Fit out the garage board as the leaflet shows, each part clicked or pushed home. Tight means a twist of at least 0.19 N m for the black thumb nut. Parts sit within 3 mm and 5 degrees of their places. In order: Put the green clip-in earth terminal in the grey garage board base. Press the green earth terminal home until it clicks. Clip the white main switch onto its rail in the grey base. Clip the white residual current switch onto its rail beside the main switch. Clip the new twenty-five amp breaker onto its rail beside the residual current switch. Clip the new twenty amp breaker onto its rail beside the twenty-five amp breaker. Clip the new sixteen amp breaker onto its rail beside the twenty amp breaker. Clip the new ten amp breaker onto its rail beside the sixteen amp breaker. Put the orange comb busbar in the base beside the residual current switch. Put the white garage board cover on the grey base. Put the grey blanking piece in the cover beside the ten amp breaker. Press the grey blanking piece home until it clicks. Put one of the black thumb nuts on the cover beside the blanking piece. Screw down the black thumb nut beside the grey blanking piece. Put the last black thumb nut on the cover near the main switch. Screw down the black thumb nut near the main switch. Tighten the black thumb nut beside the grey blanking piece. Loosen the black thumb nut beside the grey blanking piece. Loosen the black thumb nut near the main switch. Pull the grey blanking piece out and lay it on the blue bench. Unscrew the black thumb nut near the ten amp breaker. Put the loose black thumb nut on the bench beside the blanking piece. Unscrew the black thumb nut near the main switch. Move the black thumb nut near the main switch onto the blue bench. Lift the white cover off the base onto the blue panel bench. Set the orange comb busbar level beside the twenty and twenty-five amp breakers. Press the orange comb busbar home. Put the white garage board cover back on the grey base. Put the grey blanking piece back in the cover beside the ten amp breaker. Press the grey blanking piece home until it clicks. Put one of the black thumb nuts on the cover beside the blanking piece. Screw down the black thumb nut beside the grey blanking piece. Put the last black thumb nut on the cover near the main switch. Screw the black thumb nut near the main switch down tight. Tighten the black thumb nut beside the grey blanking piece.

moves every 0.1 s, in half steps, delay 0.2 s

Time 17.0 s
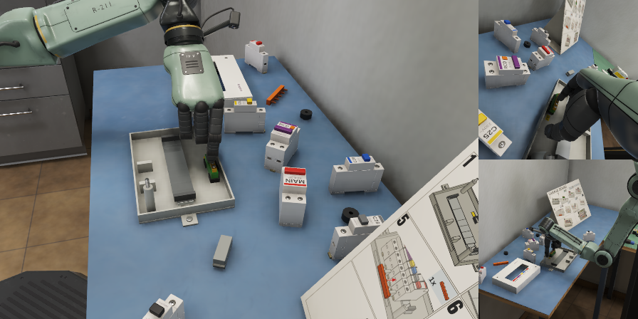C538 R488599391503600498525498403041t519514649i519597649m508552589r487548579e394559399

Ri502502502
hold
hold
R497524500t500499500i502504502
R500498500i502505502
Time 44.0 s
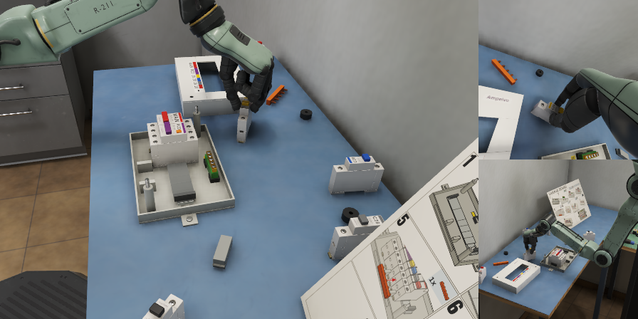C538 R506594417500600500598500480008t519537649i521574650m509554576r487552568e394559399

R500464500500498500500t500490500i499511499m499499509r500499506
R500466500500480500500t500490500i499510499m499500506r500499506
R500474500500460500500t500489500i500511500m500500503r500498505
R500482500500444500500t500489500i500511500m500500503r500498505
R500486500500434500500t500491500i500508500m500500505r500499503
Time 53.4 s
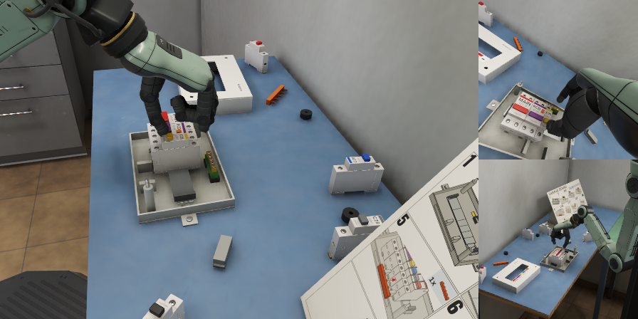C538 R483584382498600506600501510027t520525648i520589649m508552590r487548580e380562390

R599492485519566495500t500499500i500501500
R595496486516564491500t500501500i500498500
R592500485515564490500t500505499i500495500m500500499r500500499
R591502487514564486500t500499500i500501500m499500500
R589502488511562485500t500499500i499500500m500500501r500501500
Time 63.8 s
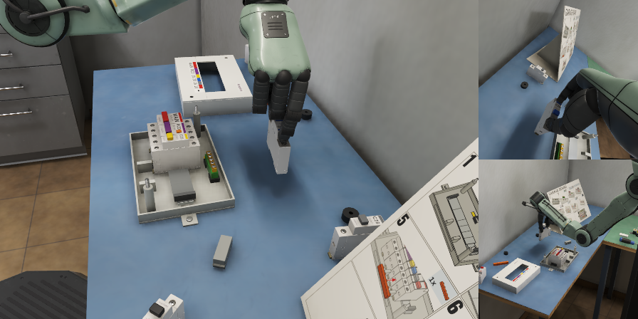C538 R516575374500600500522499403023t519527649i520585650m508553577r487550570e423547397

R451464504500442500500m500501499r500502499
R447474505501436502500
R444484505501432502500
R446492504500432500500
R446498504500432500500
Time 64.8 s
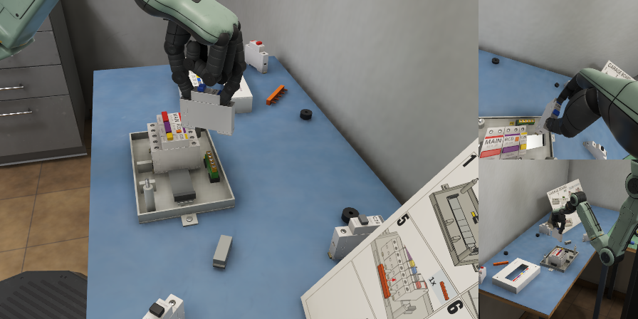C538 R487566377501600500599499488024t519527649i520585650m508554576r487552568e388561389

R461560504501452502500
R477574501501472502500
R490572501500486503500
R497556500
R498532501
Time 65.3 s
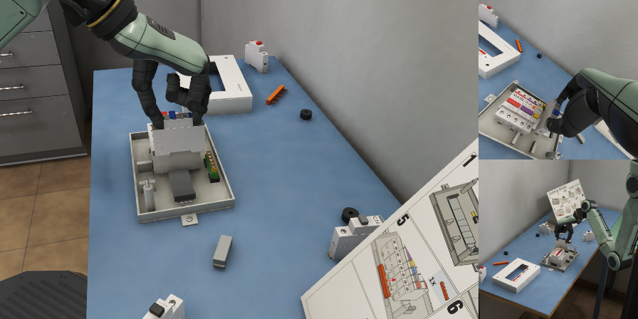C538 R478582377500600500596500527024t519527649i520585650m508554576r487552568e377562390

hold
hold
hold
R501510504500500503500
R502520509501498504500
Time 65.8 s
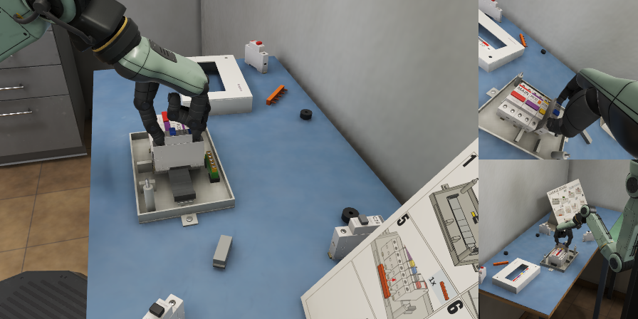C538 R478586378500600500596500527024t519527649i520585650m508554576r487552568e375562391

R501522507501498504500
R498518504
R496512501
R494506500500500497500
R493504498502500496500
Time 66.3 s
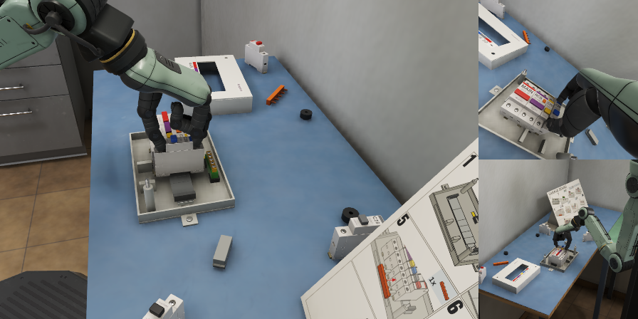C538 R477591379497600500596503528024t519527649i520585650m508554576r487552568e375562391

R493504498502500496500
R496510498500500497500
R497518500500500497500t501519496
R497526500
R498534501
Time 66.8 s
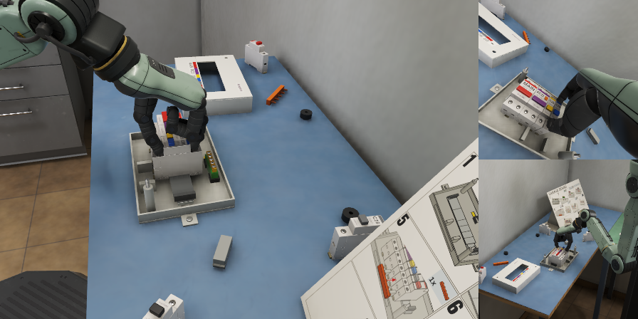C538 R476592378501600501596499528023t519527649i520585650m508554576r487552568e371562392

R498536501
hold
hold
R498530501t501510498i501491498
R498524501t500501500i500500501
R498518501t500499500i500501500
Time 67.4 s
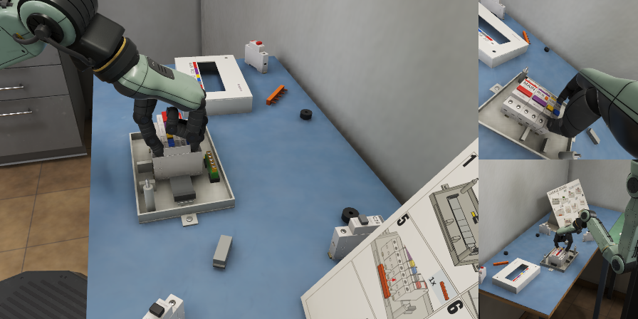C538 R476593378501600501596499528024t519527648i520585650m508554576r487552568e372562392

R499512498i500501500
R499506498t500499500i500502500
R500498500t500498500
R500494500t500494500i500505500m500500501r500500501
R500490500t500490500i500509500m500499506r500498505
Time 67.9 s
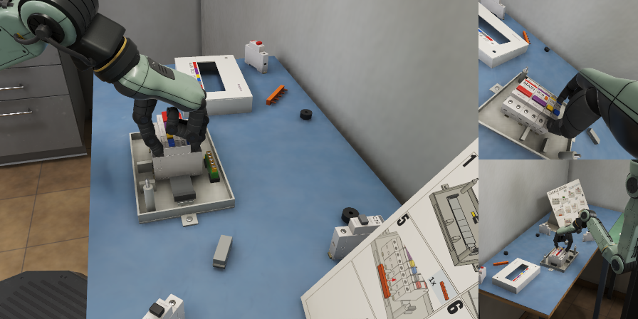C538 R477592378500600501596499528027t519525648i519587650m508554576r487552568e372563392

R500478500t500489500i500511500m500499507r500499506
R505470496m500500507r500499506
R531476481497502500500t500497500i500503500m500500507r500499506
R564484464494504500500m500499506r500498505
R591492450493506498500m500499504r500498504
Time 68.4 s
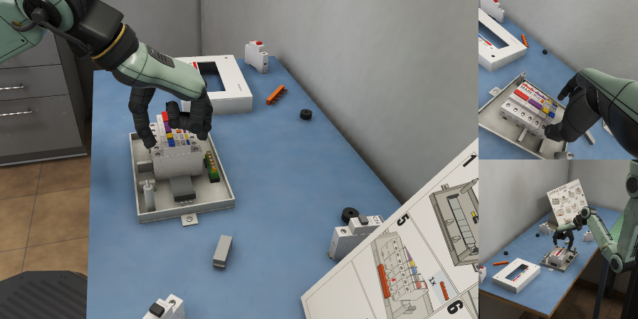C538 R479587377501600500596499527044t519513648i519599650m508553585r487550576e376562390

R606496443490506498500m500500502r500499502
R610496439489506496500m500500501
R610496439489506496500
R610498439489506496500
R610500439489506496500
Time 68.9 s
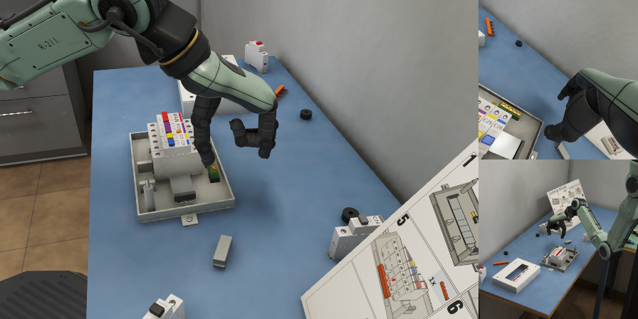C538 R507586361502600492598500522044t519513648i519599650m508552589r487548579e402556381

R610500439489506496500
R607498441489506496500
R597496447489504496500
R582498455489504496500
R560506465
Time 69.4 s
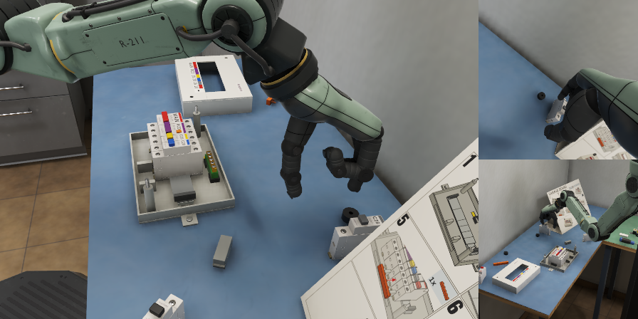C538 R537585345502599483598501517043t519513648i519599650m508552589r487548580e427542372

R537516479495502497500
R518514490497502497500
hold
hold
hold
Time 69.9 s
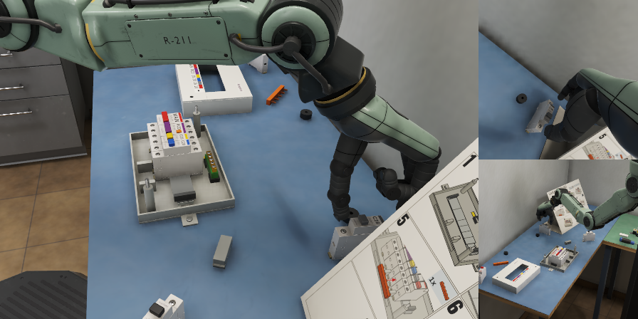C538 R547587339503598480599500515043t519513648i519599650m508552589r487548580e435535370

R500514500t500502500i500499500
R500528500t500506500i500495500
R500530500
R500522500t500505500i500495500
R500514500499500498500t500504500i500495500
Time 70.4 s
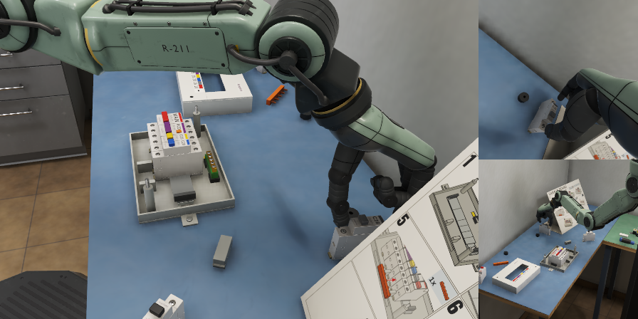C538 R546592339503598480599500515037t519517648i519595650m508552589r487548580e434535370

R497506500i500495500
Rt500503500i500495500
Rt500503500i500495500
Rt500503500i500495500
Rt500503500i500495500
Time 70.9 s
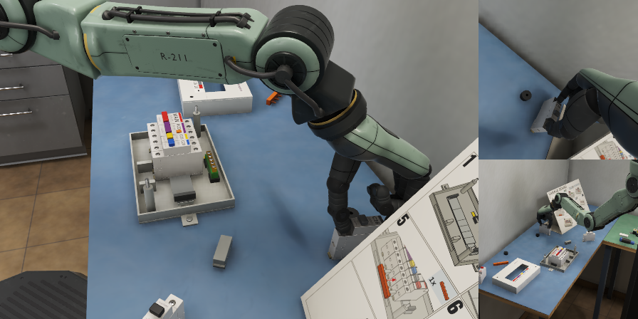C538 R546594339504598479599500515029t519522648i520589650m508552589r487548580e434536370

Rt500499500i500495500
Ri500495500
Ri500494500
Ri501494500
R500498500i500498499
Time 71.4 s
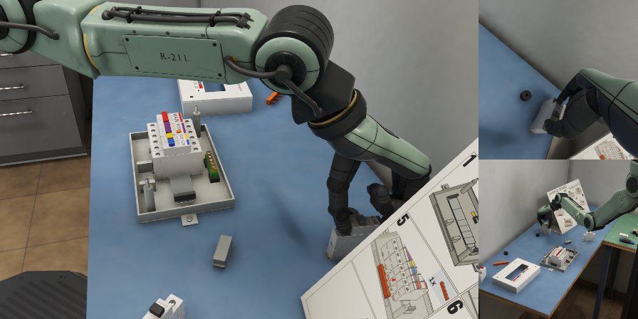C538 R546594339504598479599499515028t519521648i520583651m508552589r487548580e434536370

R497492503t501509499i501492498m500500499r500500499
R475482513t501517498i502486497m500500496r500500496
R448472528500498500500t502522496i503481495
R427474538500496500500m500500496r500500496
R418478543500494500500t502521496i503479494m500500496r500500497
R412484545500494503500m500500496r500500497
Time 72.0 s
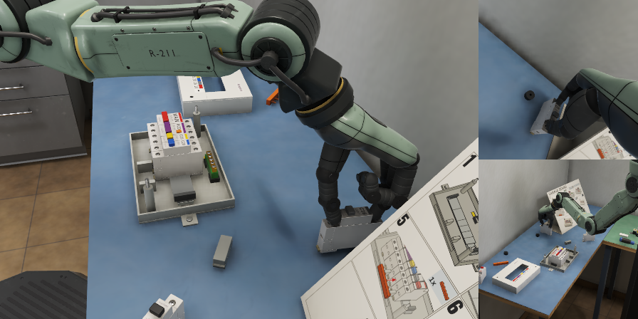C538 R539590343504598479599499516024t519523648i520581650m508552586r487548576e424544374

R405486548500496503500m500500496r500501497
R397488552501496502500
R391488557501494502500m500500496r500501497
R387486558501494502500
R387488558501494504500m500501497r500501497
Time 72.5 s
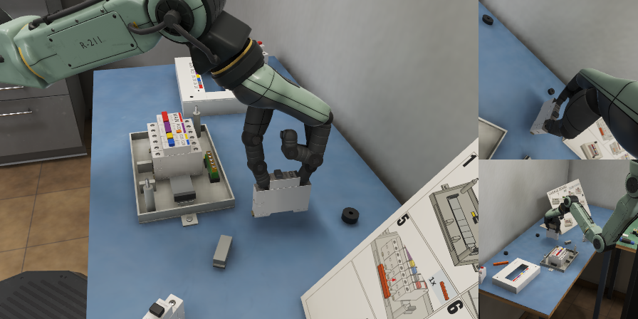C538 R513585356506598479598499521024t519523649i520581650m508553580r487549571e401557383

R393492556501494504500
R405496548501494502500
R421502540m500501499r500501499
R445514528
R469522516501498504500
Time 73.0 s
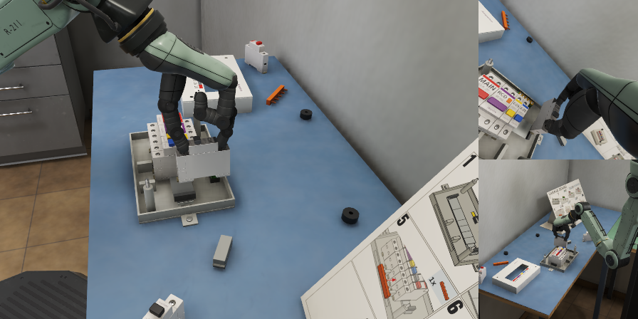C538 R485583370507598479597499526025t519523649i520581650m508554576r487551568e376562391

R488516507
hold
hold
hold
R504510505504502505500
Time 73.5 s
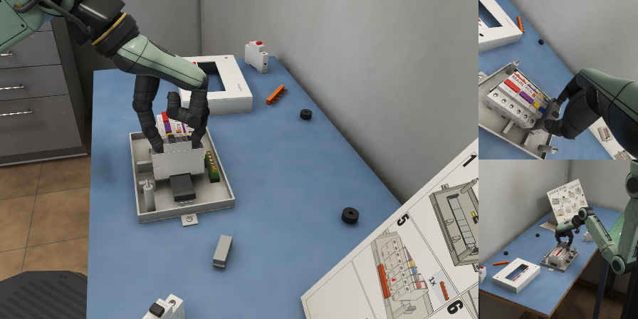C538 R479586373505598480596500527025t519523649i520581650m508554576r487551567e371562392

R509520508508502509500
R508522506
R503518503
R496510501502502499500
R492504499
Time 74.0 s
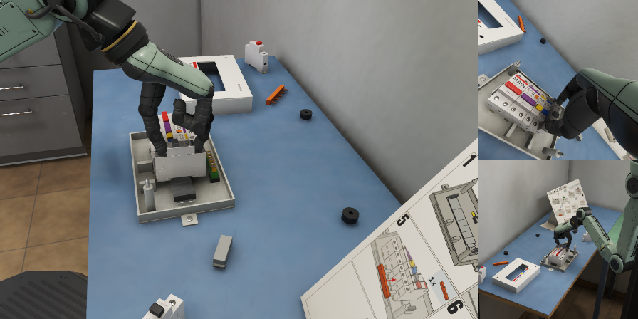C538 R480590375501599483596504526025t519523649i520581650m508554576r487551567e373562392

R492504499500500497500
R496506498500500494500
R496512498
R497518500
R497528500500498500500
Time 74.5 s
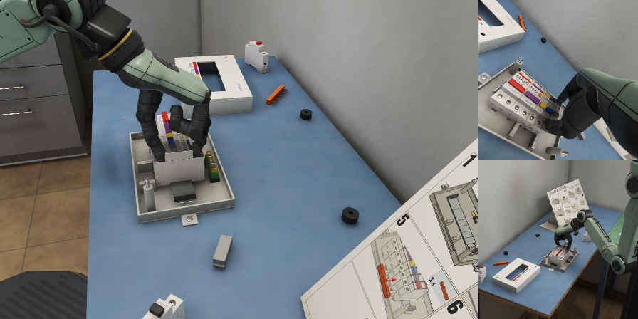C538 R479592374504599484597500525025t519523649i520581650m508554576r487551567e370562393

R497536503
R497536500
R497536500
hold
hold
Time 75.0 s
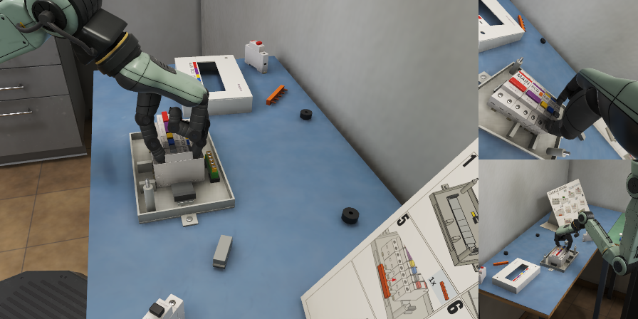C538 R479592375505599484597499526025t519523648i520581650m508554576r487551567e370562393

R497530500t501516497i502485496
R497524500t501505499i501495499
R499518498t500499500i500501500
R499512498
R499504498501500502500t500499500
R499500498t500499500i500502500
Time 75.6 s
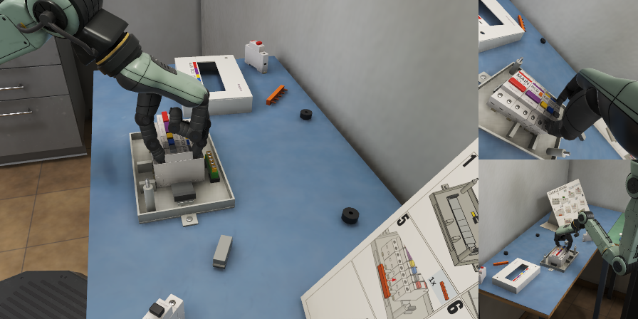C538 R479592375505599484597499526027t519521648i520581650m508554576r487551567e370563393

R499496498t500497500i500503500
R500490500t500494500i499509500m500499504r500499503
R500478500t500492500i499514500m500498508r500497507
R502468506500498500500t501491500i500513500m500498509r500498509
R511468535497484500500t500495500m500499508r500499507
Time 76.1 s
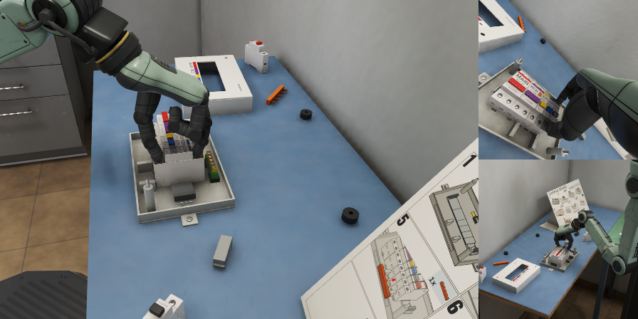C538 R479591375504599485597500526035t519517648i519589650m508554578r487550569e370562393

R521474571494468500500t500499500m500500506r500500505
R528484602493456498500t500502500
R532492619495446497500t500503500r500500502
R533496626496442495500
R536498627496442495500m500500501
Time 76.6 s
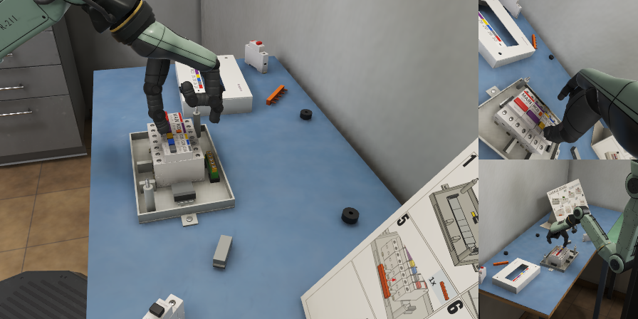C538 R484584392510598482586500550045t519512648i520599650m508552589r487549579e378562392

R536498627498442494500
R536498627498442494500
R536498627499444493500
R534498625499444493500
R534498625499442493500
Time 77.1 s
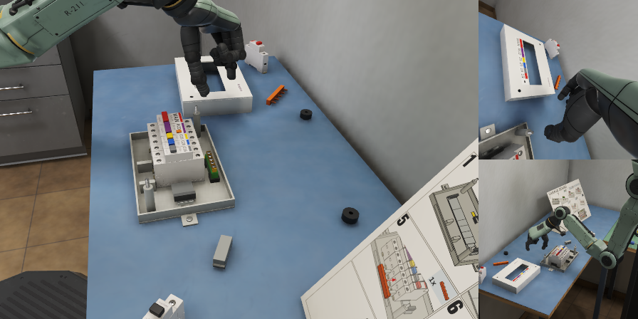C538 R494583427524596486548501588043t519513648i520599650m508552590r487549580e393559396

R534498625502442493500
R536500624502442493500
R538500623504442492500
R535500614505446493500
R532500604505452493500
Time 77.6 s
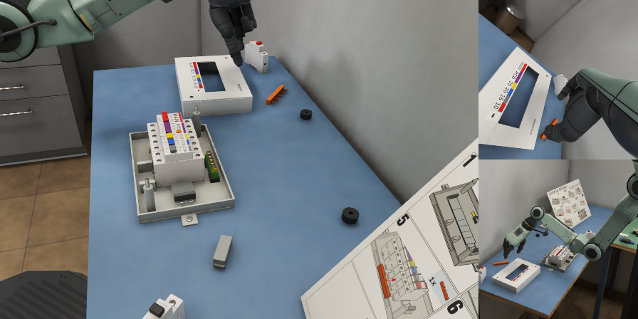C538 R504583462534594500495501600043t519513648i520599650m508552590r487549580e415551408

R527502592503458495500
R524504579503464495500
R522506570503468495500
R517514554505474496500
R512520537503482497500
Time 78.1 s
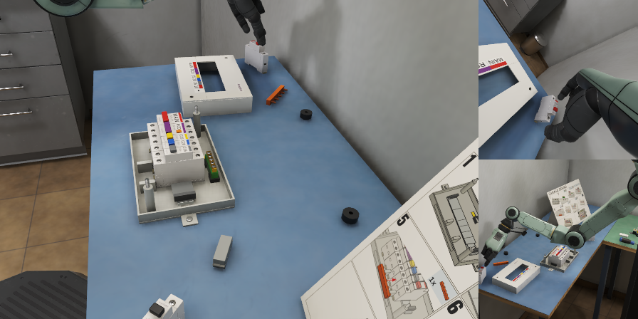C538 R511584488535592517455501589043t519513648i520599650m508552590r487549580e432536421

R507516518502490499500
R502506506
hold
R499500498
Rt501502500i500498500
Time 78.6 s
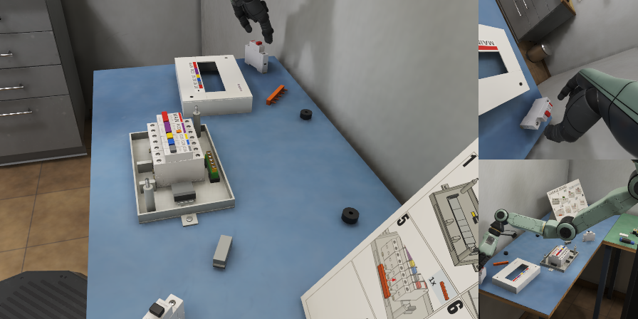C538 R514587496534591522445500583043t519513648i520599650m508552590r487549580e437530424

R500514500t501506500i500495500
R501528502t500506500i500495500
R501530502500498500500i500495500
R500524500t500504500i500495500
R500514500i500495500
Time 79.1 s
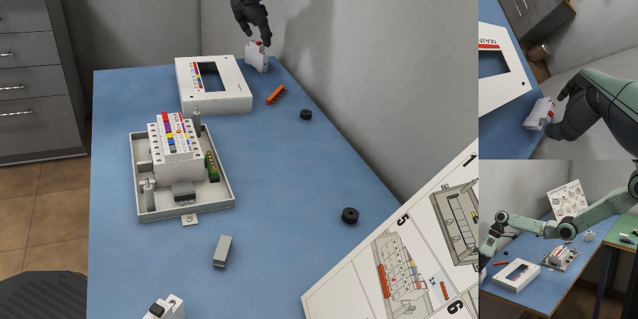C538 R514591496534591522445500583036t520518648i520594650m508552590r487549580e438529424

R500506500t500503500i500495500
R500502500t500503500i500496500
Rt500503500i500496500
Rt500503500i500496500
Rt500503500i500495500
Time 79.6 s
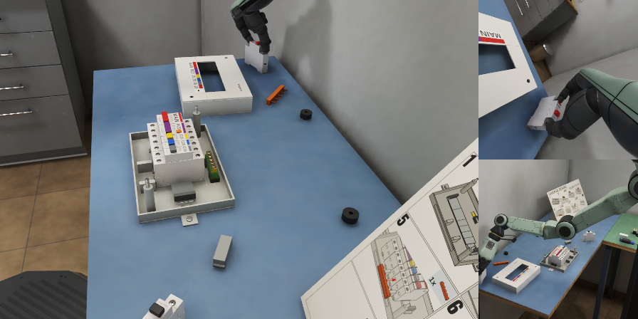C538 R514594496534591523444500583028t519523648i520588650m508552590r487549580e438529425

Rt500499500i500495500
Rt500503500i500497499
Rt501511499i501491498m500500497r500500497
Rt501519496i502485496m500499496r500500496
R498496501t502519496i503483496
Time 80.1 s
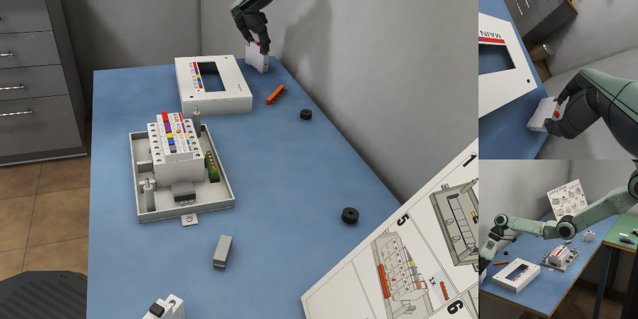C538 R514594496534591523444500583025t519524649i520584650m508552589r487549579e438529424

R497488500t502519496i503481496m500500496r500500497
R498460494500504500500m500500496r500500497
R496434485500508500500m500500496r500500497
R491424474500510500500t501519496m500500496r500501497
R489428465500514500500m500500496r500501497
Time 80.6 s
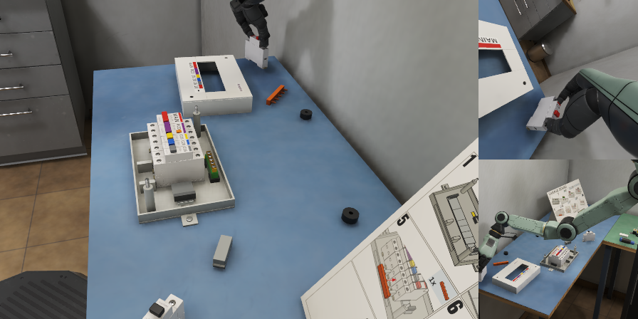C538 R513586494535591522447500585023t520526648i520584650m508552582r487549573e435532423

R489432459501518502500
R487440451501522502500m500501497r500501497
R483450436500528500500
R478458427498532501500
R475466417498536501500m500502499r500501499
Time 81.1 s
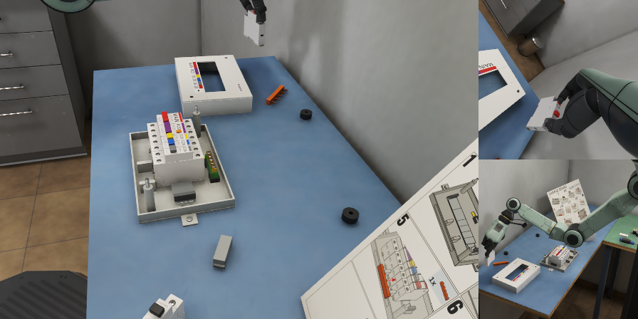C538 R510568481538591515464500593023t520526648i520584650m508553577r487550569e427541416

R473474405500542500500
R471482394500546500500
R469486385498550501500
R467492379498554501500
R467496376498554501500
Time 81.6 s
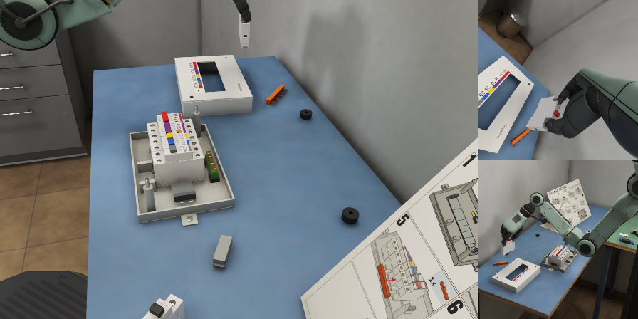C538 R502561454541591499504499600024t520526648i520584650m508554576r487551568e412552404

R467498376498554501500
R468500378498556501500
R470502377497556500500
R470500377497554500500
R470500377498554501500
